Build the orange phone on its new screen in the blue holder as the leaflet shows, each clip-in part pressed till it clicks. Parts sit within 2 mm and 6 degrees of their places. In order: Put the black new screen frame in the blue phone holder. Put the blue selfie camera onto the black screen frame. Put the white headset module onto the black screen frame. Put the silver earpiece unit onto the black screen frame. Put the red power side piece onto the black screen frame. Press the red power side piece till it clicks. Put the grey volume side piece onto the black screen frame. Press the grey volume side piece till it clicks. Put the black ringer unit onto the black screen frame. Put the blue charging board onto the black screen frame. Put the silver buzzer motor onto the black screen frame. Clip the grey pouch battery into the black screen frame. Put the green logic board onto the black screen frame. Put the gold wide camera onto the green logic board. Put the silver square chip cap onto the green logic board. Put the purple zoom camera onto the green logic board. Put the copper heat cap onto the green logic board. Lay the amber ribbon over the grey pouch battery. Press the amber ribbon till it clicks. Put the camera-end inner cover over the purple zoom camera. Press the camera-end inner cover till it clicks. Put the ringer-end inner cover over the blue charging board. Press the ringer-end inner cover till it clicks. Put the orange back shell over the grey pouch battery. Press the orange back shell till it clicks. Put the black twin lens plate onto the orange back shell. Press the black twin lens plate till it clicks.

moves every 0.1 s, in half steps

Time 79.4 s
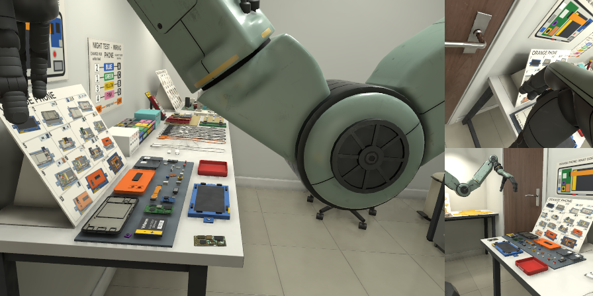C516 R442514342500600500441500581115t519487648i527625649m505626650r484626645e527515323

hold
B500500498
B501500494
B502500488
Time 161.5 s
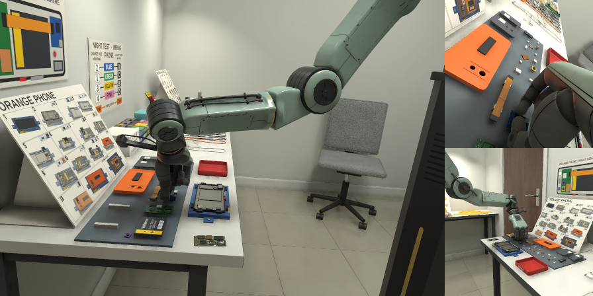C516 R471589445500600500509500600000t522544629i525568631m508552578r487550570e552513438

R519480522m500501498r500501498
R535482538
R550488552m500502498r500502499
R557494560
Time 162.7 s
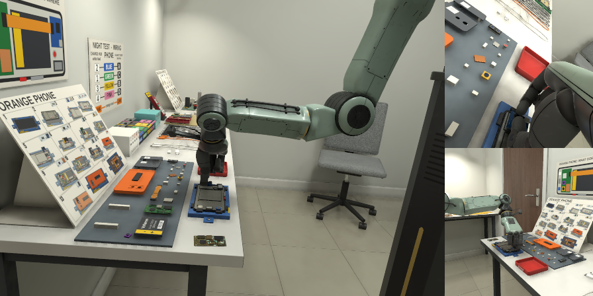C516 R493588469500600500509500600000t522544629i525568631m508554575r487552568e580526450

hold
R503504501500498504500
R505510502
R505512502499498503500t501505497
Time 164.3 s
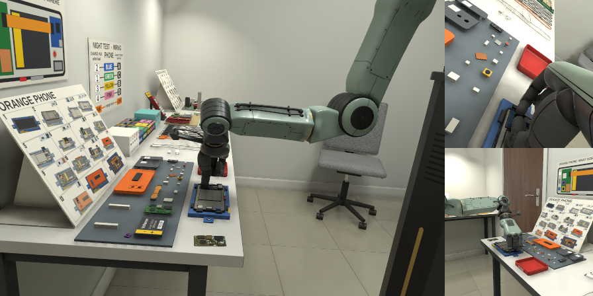C516 R494590469498600500508501600000t523544628i525568631m508554575r487552568e582527450

Rt500504499i500497499
Rt500501500i500499500
Rt500499500i500501500
R500492500
R501482502t500500499i500500499
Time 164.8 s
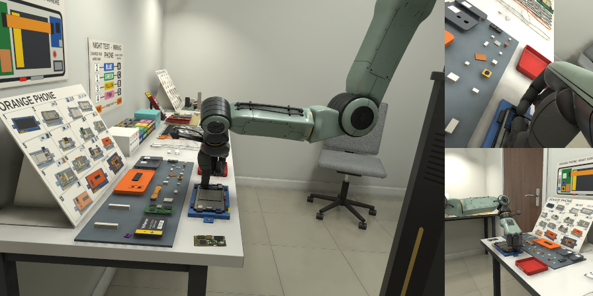C516 R494589469498600500508501600000t522543629i525569631m508554575r487552568e582527450

R497478506t500498500i500502500m500499505r500498504
R493482513500498500500m500499507r500499506
R489488518500484500500m500500507r500499506
R488490520500470500500m499500507r500499506
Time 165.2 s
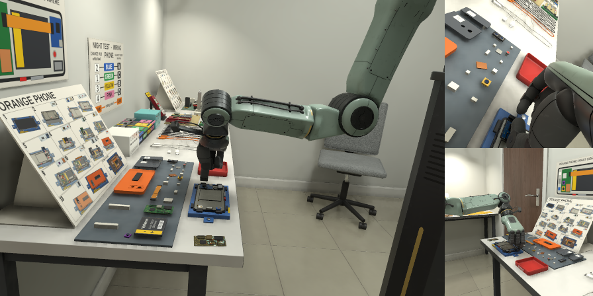C516 R492585472498600499499501600001t522542628i525570631m508554583r487551574e583527451

R489492522500464500500m499499506r500498505
R489494522501462502500m500499505r500498505
R489496522501464502500
R489496522500464500500m500500502
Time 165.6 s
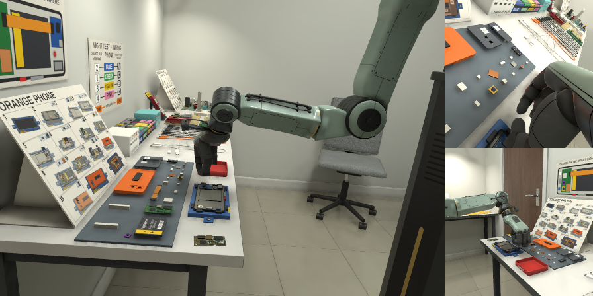C516 R490584477499600499471501596001t522541629i525571631m508552589r487548580e589528453

R489496522500464500500
R488496523501464502500
R489496522501462502500
R489496522501462502500
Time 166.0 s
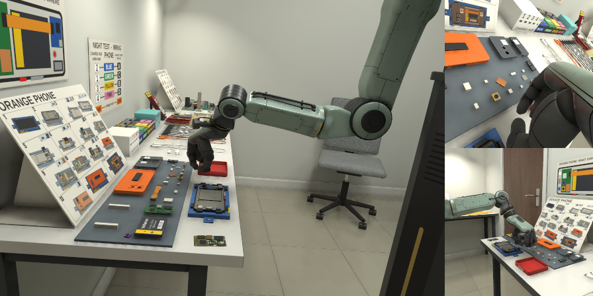C516 R487583482499600499445501583001t522541629i525571631m508552589r487548580e593529455

R489498522501464502500
R489498522500464500500
R488498523500464500500
R488498523499464503500
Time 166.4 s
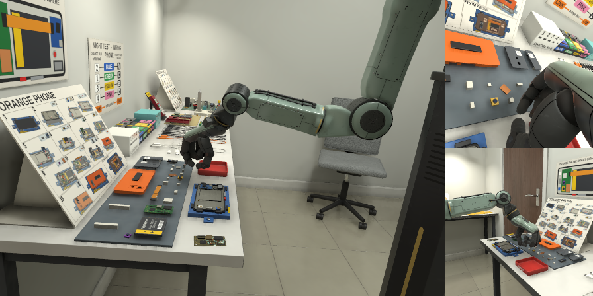C516 R484583487500600499424501564001t522541629i525571631m508552589r487548580e595529456

R489498522499464503500
R489498522501464502500
R488498523501464502500
R488498523500464500500
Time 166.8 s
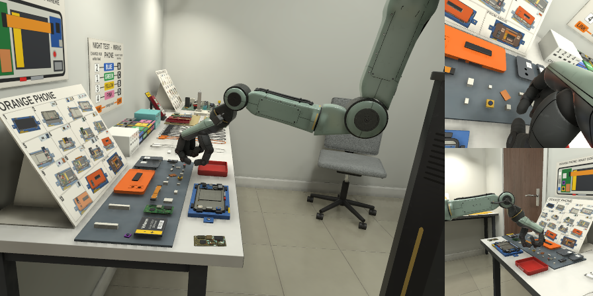C516 R482582492500600499409500540001t522541629i525571631m508552589r487548580e594529458

R489498522500464500500
R489498522500464500500
R489500522500464500500
R488500523500464500500
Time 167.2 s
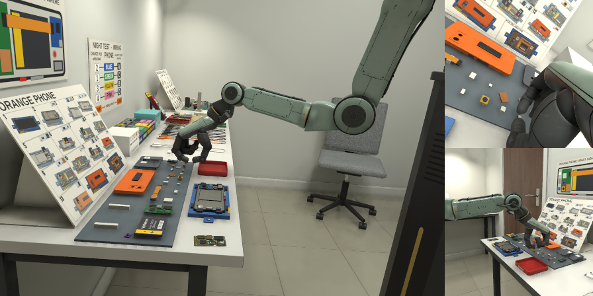C516 R479582497500600499401500513001t522541629i525571631m508552589r487548580e589528462

R488498523500462500500
R488498523500462500500
R489500522500464500500
R489500522500464500500
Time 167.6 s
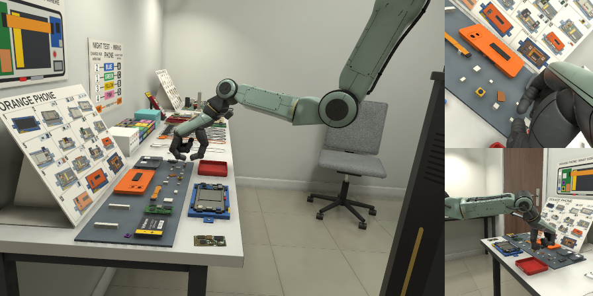C516 R477582502500600499401500484001t522541629i525571631m508552589r487548580e581525468

R488500523500464500500
R489500525500464500500
R488500523500464500500
R488500523500464500500
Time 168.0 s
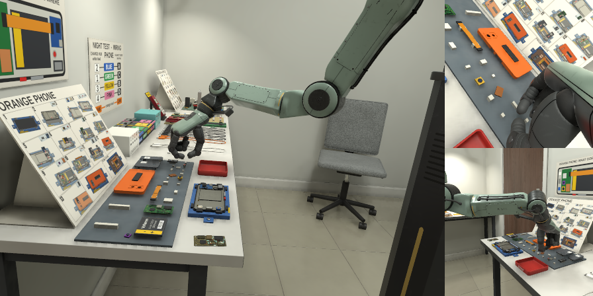C516 R474582507500600500410500457001t522541629i525571631m508552589r487548580e572521476

R489500522500464500500
R489500522500464500500
R489502522500464500500
R488502520500466500500
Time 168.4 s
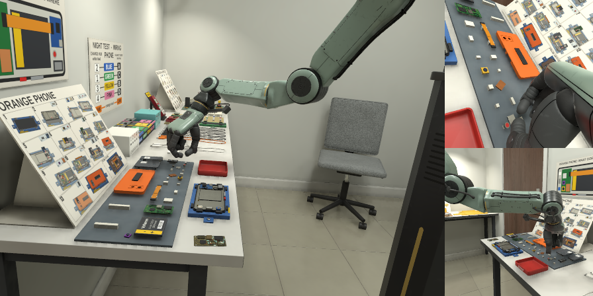C516 R471583512500600500425500434001t522541629i525571631m508552589r487548580e562514486

R493500513500480500500
R498498505500494500500
hold
hold
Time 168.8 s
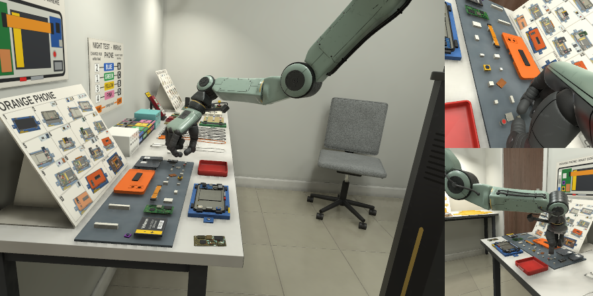C516 R471583513500600500429500429001t522541629i525571631m508552589r487548580e558510489

R504518495500500500500
R508536493
R506536494
R502524499
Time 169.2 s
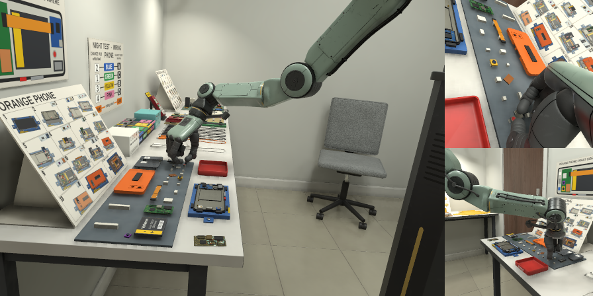C516 R472589512500600500429500429001t522541629i525571631m508552589r487548580e558510489

R500514500
R500510500
hold
hold
Rt500502500i500498500
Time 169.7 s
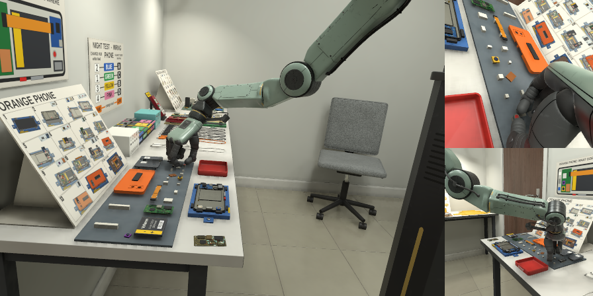C516 R472591512500600500429500429001t522541629i525571631m508552589r487548580e557510489

Rt500505500i500495500
hold
Rt500504500i501495500
Rt500500499i500499499
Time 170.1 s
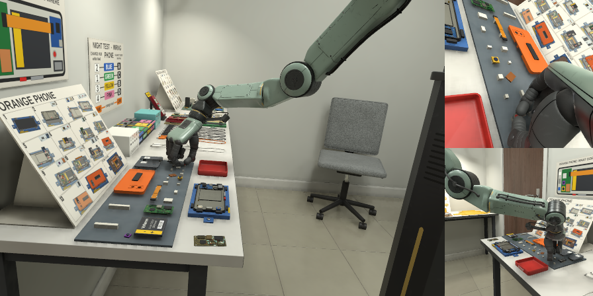C516 R472591512500600500429500429000t522545629i525567632m508552589r487548580e557510489

Rt500502498i500497498m500500498r500500498
Rt501504497i501496497m500500496r500500496
hold
Rm500500496r500500496
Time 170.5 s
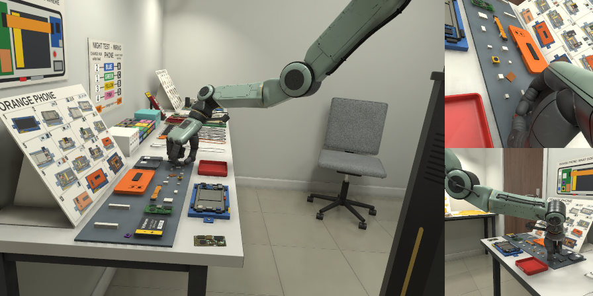C516 R472591512500600500429500429000t523544628i525567630m508552586r487548576e557510489

Rm500500496r500500497
Rm500500496r500500497
Rm500500496r500501497
R500494500
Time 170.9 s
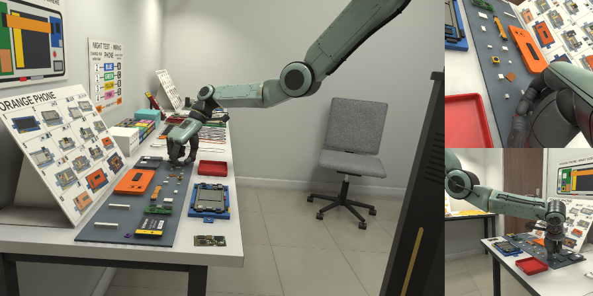C516 R472591512500600500429500429000t523544628i525567630m508553580r487549572e557510489

R501486497m500500496r500501497
R508484486
R517484472500496500500m500501497r500501497
R528486452500486500500
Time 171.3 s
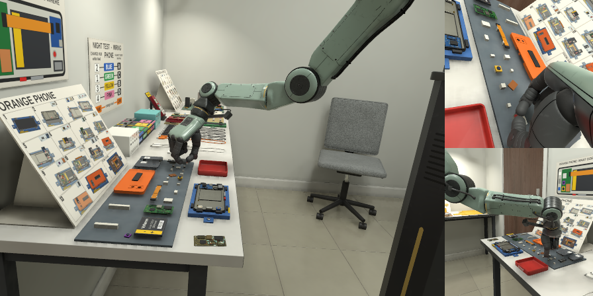C516 R474587508500600500431500427000t523544628i525567630m508553577r487550569e561513486

R538490437500476500500
R542496428499472498500m500501499r500502499
R542498428499470498500
R542498428499470498500
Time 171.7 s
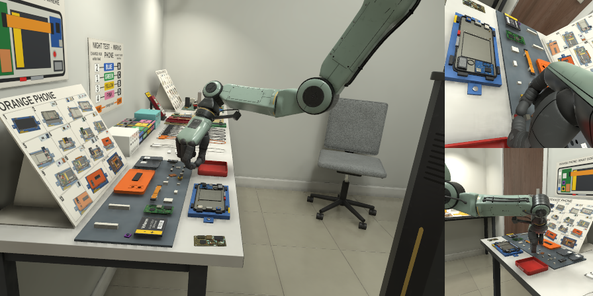C516 R484586492500600501448500415000t523544628i525567630m508554576r487552567e568519478

R542500428499470498500
R544502427497470499500
R544504427497470499500
R541508429499470498500
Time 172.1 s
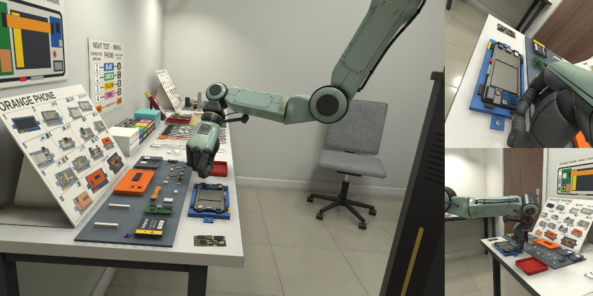C516 R493586476500600500469500405000t523544628i525567630m508554576r487552567e575523470

R539510435499470498500
R530512451499470498500
R517510470497474499500
R507508487497484499500
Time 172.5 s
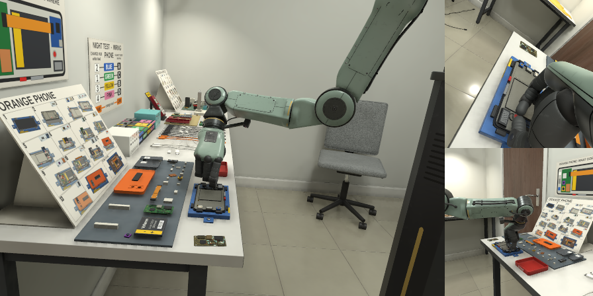C516 R499589466500600500489500401000t523544628i525567630m508554576r487552567e577525466

R501502497
hold
hold
R501504497
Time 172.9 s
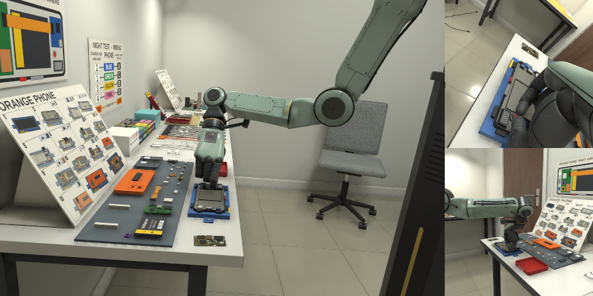C516 R499589466500600500490500400000t523544628i525567630m508554576r487552567e576524466

R501508497
R501508497
R500508500
hold
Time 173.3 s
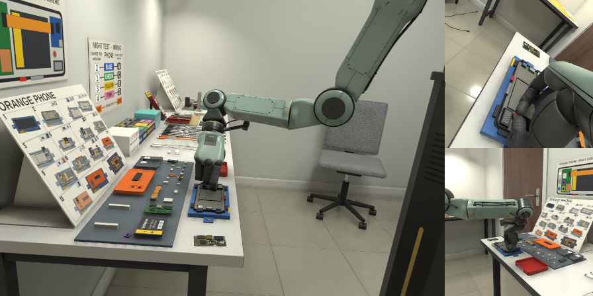C516 R499590466500600500490500401000t523544628i525567630m508554576r487552567e576524466

hold
Rt500503498i500497499
Rt500501500i500499500
R500500500t500499500i500501500
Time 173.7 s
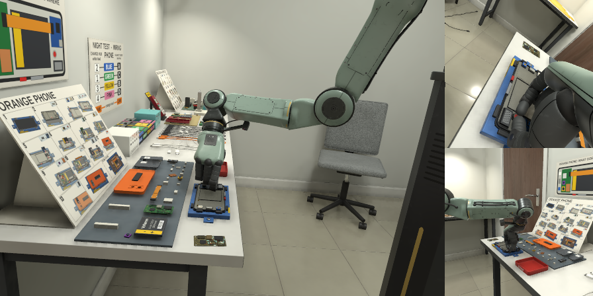C516 R499590466500600500490500401000t523544628i525567630m508554576r487552567e576524466

R500492500
R500480500t500498500i500502500
R499472498t500499500i500502500m500499505r500498504
R498468497500502500500m500498509r500497508
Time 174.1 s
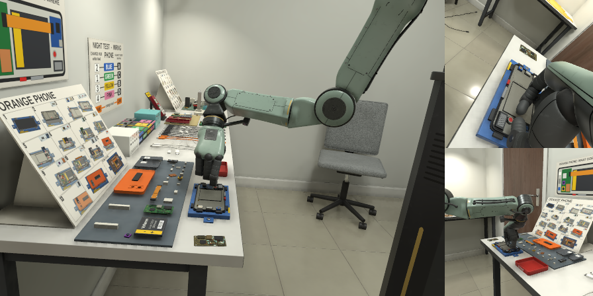C516 R499586466500600500490500401000t523543628i525569630m508553578r487551570e577525466

R498468492500514500500i499501500m500498509r500497508
R493468488500530500500i499501500m500500507r500499507
R491472484500536500500m500500503r500499505
R489474481500536500500m500500503
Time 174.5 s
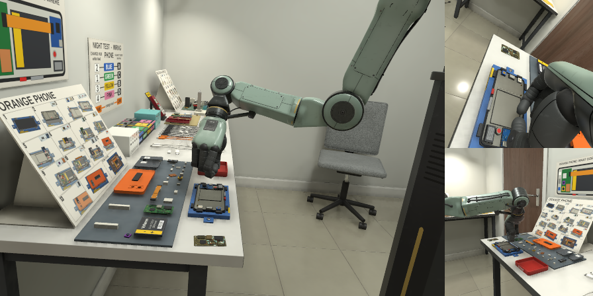C516 R497579463500600500468500405000t523543628i524570630m508552587r487548579e581526464

R488476479500536500500m500500503
R489478481500532500500
R494486490498520501500
hold
